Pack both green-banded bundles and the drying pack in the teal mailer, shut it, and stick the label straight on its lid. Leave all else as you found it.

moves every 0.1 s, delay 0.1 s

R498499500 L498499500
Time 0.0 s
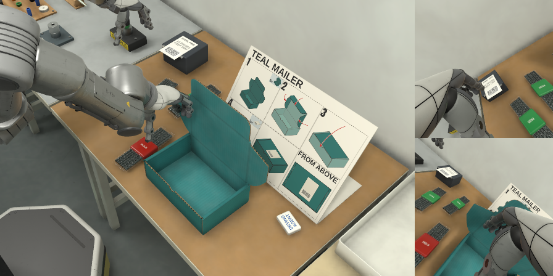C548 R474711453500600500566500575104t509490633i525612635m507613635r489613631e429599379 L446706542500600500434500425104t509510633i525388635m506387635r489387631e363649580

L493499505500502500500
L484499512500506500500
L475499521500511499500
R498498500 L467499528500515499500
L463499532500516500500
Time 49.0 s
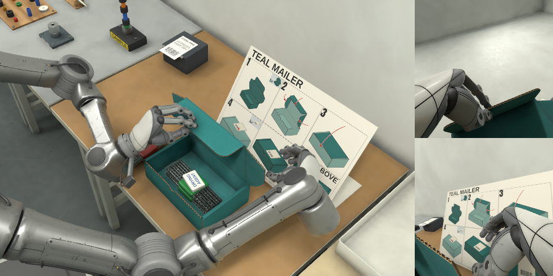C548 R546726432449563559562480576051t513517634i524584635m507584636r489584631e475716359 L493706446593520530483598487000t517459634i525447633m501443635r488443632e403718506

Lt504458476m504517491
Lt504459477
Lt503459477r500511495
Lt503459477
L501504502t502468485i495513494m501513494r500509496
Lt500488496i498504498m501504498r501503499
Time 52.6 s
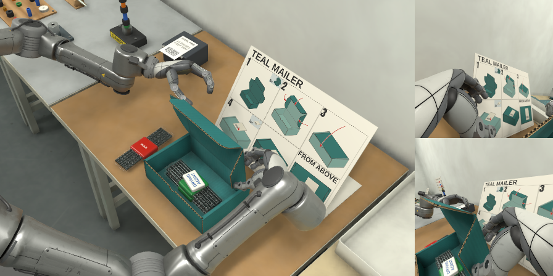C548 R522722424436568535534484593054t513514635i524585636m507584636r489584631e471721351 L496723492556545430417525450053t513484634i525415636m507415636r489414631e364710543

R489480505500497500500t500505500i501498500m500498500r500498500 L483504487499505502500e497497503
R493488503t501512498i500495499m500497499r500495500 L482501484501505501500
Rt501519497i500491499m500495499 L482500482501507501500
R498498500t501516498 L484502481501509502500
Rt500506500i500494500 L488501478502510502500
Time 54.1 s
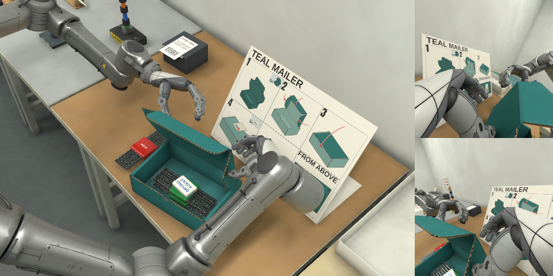C548 R518715426435569533529482594053t513514634i525584635m507584635r489585631e471721351 L486716464521551417403518486054t513485634i525415636m507415636r489414631e376686547

R481509487511500486500t500501500 L484508486511500486500
R482509487512500486500t500503500 L484510486512500485500
R484511488513500486500 L484512486512500485500t499505501
R485512489513500486500t501504500 L485513487512500485500e489533492
R486513490512500486500 L486514489512500485500t499508501
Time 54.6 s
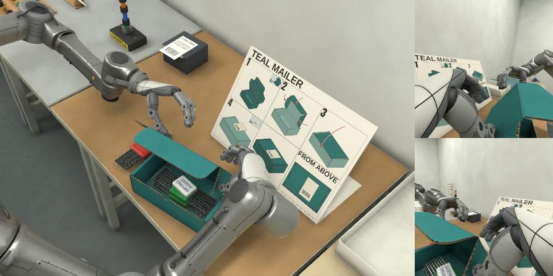C548 R511721420454575548521456587053t513515634i525584635m507584635r489585631e458735342 L479720457535561429410544493050t513481634i525415636m507415636r489414631e370702545

R487514490512499486500 L487515490512500485500
R487515491512499486500t501504500 L488517490512500485500t499509500
R488515492512500487500e475521502 L489518491512500485500t498510500
R490514494511500488500t501505500e477518505 L490518493511500487500t498511500
R491512495509500490500 L492516495509500489500
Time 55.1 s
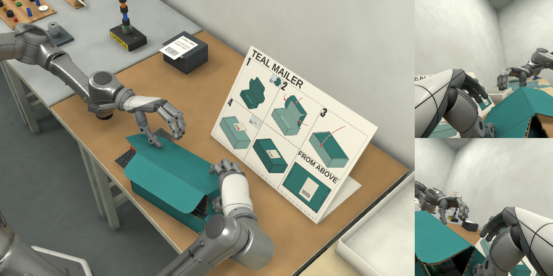C548 R506729415474571565506434575054t513514634i525584635m507584635r489585631e444747341 L474727453552564443425566506049t514480634i525415636m507415636r489414631e363719539

R494507498505500494500t501507499 L495511498505500493500t498513501
Rt501508499 Lt498514501
L499504501t497515500
Rt502509499 L499503501500499500500t497516500
Lt497517500
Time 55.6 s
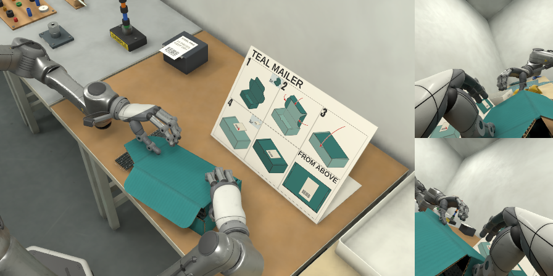C548 R504731414479569570501429570053t513514634i525584635m507584635r489585631e441749341 L473730451557563447431571510049t514480634i525415636m507415636r489414631e361723536

Rt502510499
R498496502500499502500t501506500i500499500m500499500r500498500 L499502502t497518500
R502490502502498508500t501507500i500495500m500496500r500495500 L500497506497497502500t497518499
R506485502503496514500t501506500m500496500r500495500 L501491511493494504500t497518499
R508483502503495517500t501509500i500495500m500496500r500495500 L501488515490492505500
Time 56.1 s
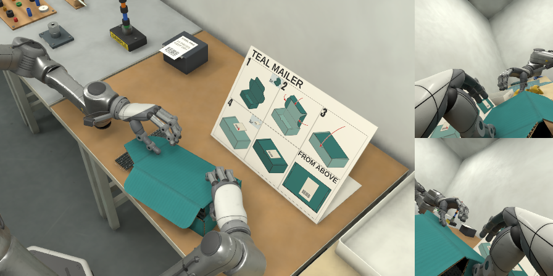C548 R505729414473566570504428569049t513515634i525581635m507581635r489581631e444747342 L473728453557563447429570506055t513486634i525415636m507415636r489414631e361722537

R509483503503496518500t501506500i500496500m500496500r500496500 L500488518488491505500e494498504
R509484505503496519500t501505500m500496500 L499489520487490506500t499507500e492499504
R508486506504496519500t501505500 L499491521487489507500t499503500e491501502
R508489505504496519500t501506500 L499493522486489507500t500498500e490502501
R508492503504498518500t501506500 L499494523486489506500t501491500e490502502
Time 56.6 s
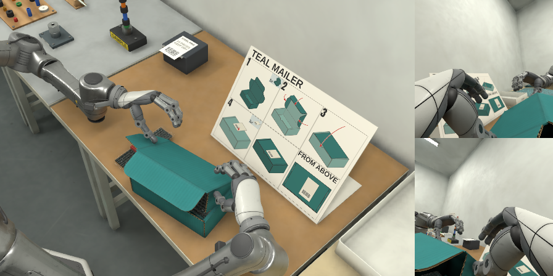C548 R510721416448548571522428566039t514521634i525576635m507576635r489577631e453741346 L474723462560557443423559478066t511496634i525415636m507415636r489414631e356721539

R509496496504504516500t500507499i500497500m500498500 L499496524487489506500t502490500e490502502
R509500488505510514500t501513497i500492498m500496499 L499497524487490506500t501492500
R507503483505514512500t500499500i500501500m500500501 L499498524487490507500t501495500
R505505483505515511500t499496501i500503501m500502501 L500499525487489507500
R501505485505515511500 L500501527487489507500t500499500
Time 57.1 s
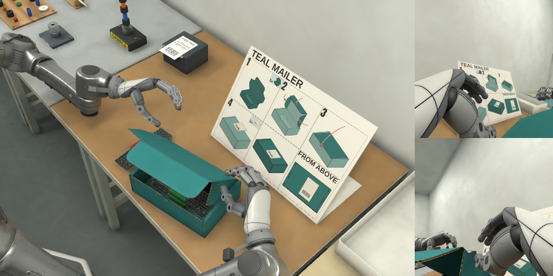C548 R515720411449528581549432554028t515529633i525573635m507574635r489576631e445746344 L474721475564550441423541451054t513485634i525415636m507415636r489414631e351721540

R498506488505514511500 L501503527487490506500
R495507489505514511500 L501503524489491505500e495500501
R494506489505515511500 L501503519491492505500
R493506490505515510500 L500501511
R492506490505514510500
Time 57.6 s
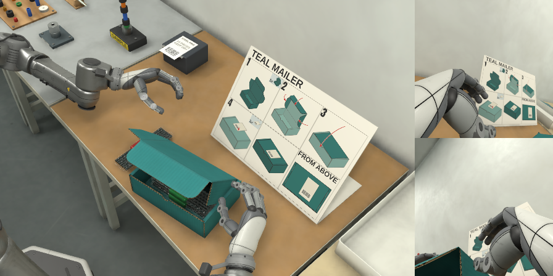C548 R515723405469512594574441532033t514526634i525575636m507576636r489576631e427757343 L475722487568545442429521433053t513484634i525415636m507415636r489414631e348721541

R493506490505514511500
R493506490505515511500e464511499 L500499500
R493506491505515510500e465508492
R493506491505514510500e466506487
R493506491505514511500e468504486
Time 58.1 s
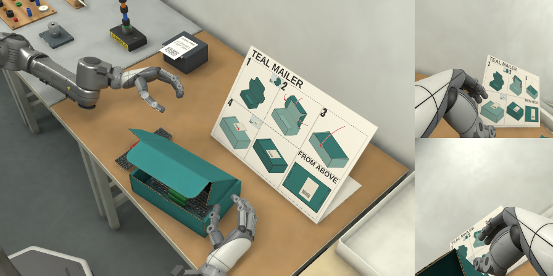C548 R513726400494500600589455505033t514526634i525575636m507576636r489576631e408762340 L476722488568545442429521432053t513484634i525415636m507415636r489414631e348721541

R493505491505514510500e470502487
R494504493504511508500e476501491
R495503495503508505500e484501495
R497501498502505503500e492501498
hold
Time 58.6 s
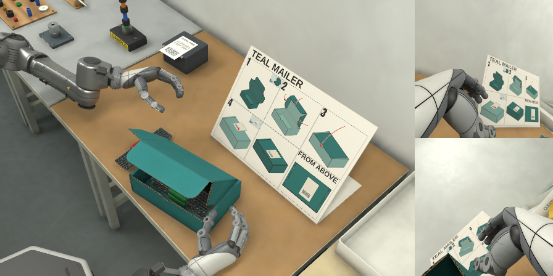C548 R511729396515494599594469484033t514526634i525575636m507576636r489576631e396763335 L476722488568545442429521432053t513484634i525415636m507415636r489414631e348721541

R499499500500500500500
hold
R498500500t500502500i500497500m500498500r500498500
R489504503499502499500t500504499m500498499r500496500e489500499
R480508507499505498500t501513497i500493498m500496498e477500496
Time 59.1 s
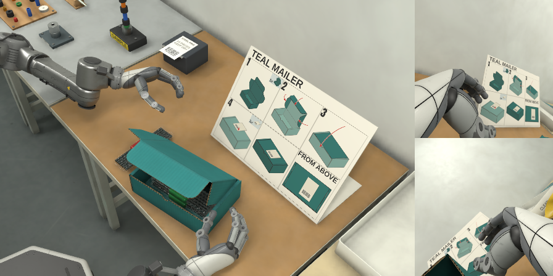C548 R510729397516494599594470483031t515527634i525574636m507575636r489575631e394763334 L476722488568545442429521432053t513484634i525415636m507415636r489414631e348721541

R474510509499507497500t500502500i500499500m500497500e472498492
R474510510498507497500t500505499i500496499m500498500e473498492
R481507514499505498500t499495502i500502501m500501501e481500501
R490504517500504499500m500500501e491502512
R500500518e502503516
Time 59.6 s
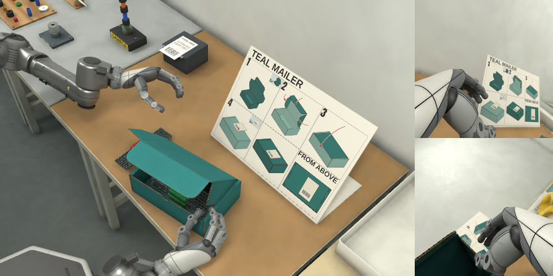C548 R500734403526495596590466474023t515532634i525570635m507572635r489572631e382763335 L475722488569545443429521432053t513484634i525415636m507415636r489414631e348721541

R507496516t500499500m500499500
R510494513
R509495511
R504497506
R501499502
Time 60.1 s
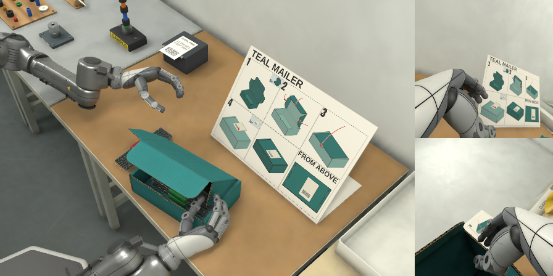C548 R503732410527495596590465473026t515529634i525572636m507571635r489572631e386764343 L476722488568545442429521432053t513484634i525415636m507415636r489414631e348721541

hold
R499499499
R499499499
hold
hold
R500500499
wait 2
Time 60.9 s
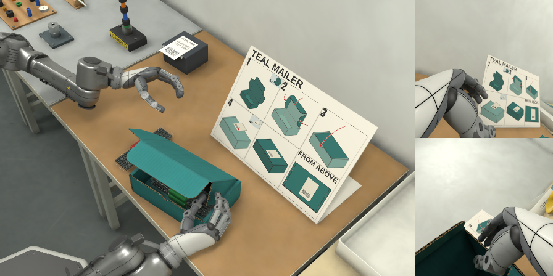C548 R504733410527495596590465473026t515529634i525572636m507571635r489572631e386764343 L476722488569545442429521432053t513484634i525415636m507415636r489414631e348721541

hold
Rt501504500i500496500m500496500r500496500
Rt501505500i500494500m500495500r500495500
Rt501505500i500494500m500495500r500495500
Rt501504500i500494500m500494500r500495500
Rt501504500i500494500m500494500r500495500
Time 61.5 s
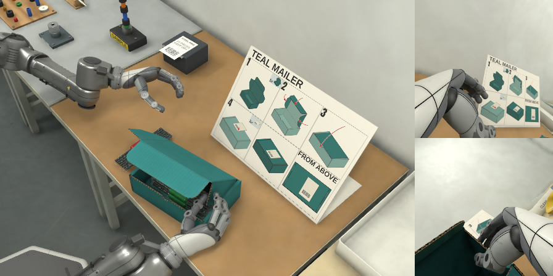C548 R504733410527495596590465473015t516535634i525566636m507566636r489567631e386764343 L476722488568545442429521432053t513484634i525415636m507415636r489414631e348721541

Rt501504500i500499499m500494499r500495500
Rt501504500m500494500r500495500
Rt501504500m500495500r500495500
Rt501504500m499500500r500495500
Rt501504500i500501500m500501499r500496500
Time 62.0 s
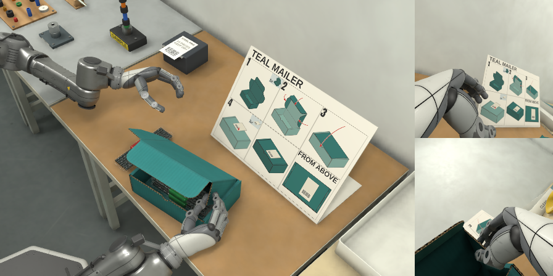C548 R504733410527495596590465473004t517541634i525565635m507558636r489559632e386764343 L476722488568545442429521432053t513484634i525415636m507415636r489414631e348721541

R499499500t501504500
Rt500503499i500498500m500498500
Rt501510496i499493498m499495498r500501500
Rt502518492i498488496m499492497r500501500
Rt502520491i498488495m500492496
Rt502519492i499489496m500492496
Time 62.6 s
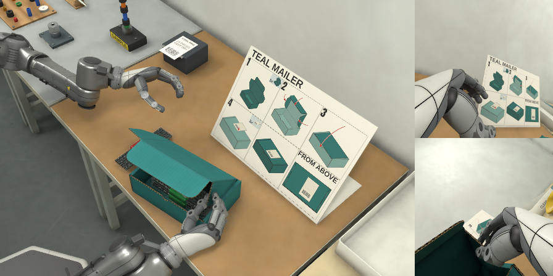C548 R504732410528495596590465473000t518545634i524563635m506559635r489557632e386764344 L476722488568545442429521432053t513484634i525415636m507415636r489414631e348721541

Rt501519492
Rt501519492
Rt501519492
Rt501519492
R500493502496499501500t501519492m499491496
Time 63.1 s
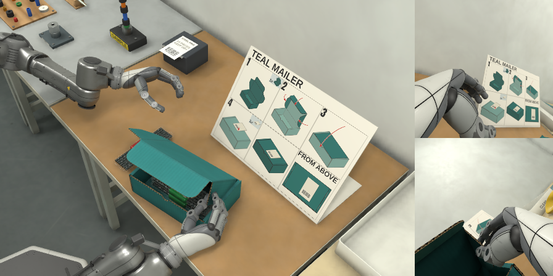C548 R504733410528495596590466472000t518545634i525563635m507559635r489557632e386765344 L476722488568545442429521432053t513484634i525415636m507415636r489414631e348721541

R502486505491499505500t501519492
R504481507487499509500t501519492e512503543
R505480509485500511500t501519492e523501530
R506480510485500512500t501519492e532499515
R506480511485500511500t501518492e540497505
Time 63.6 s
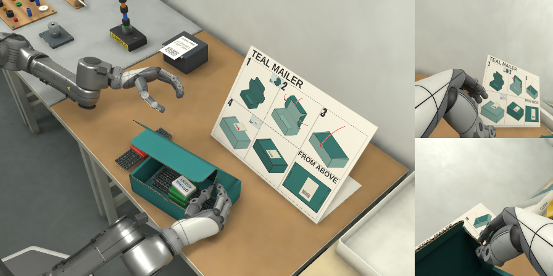C548 R506725414526521594595475479000t518545633i525563635m506559635r489557632e393765360 L476722488568545442429521432053t513484634i525415636m507415636r489414631e348721541

R507481512485500511500t501518492e547495497
R508482512485499511500t501518492e554491492
R510482512485499511500t501518492e560486487
R512484513484500511500t500518492e562482490
R513485512485500510500t500518492
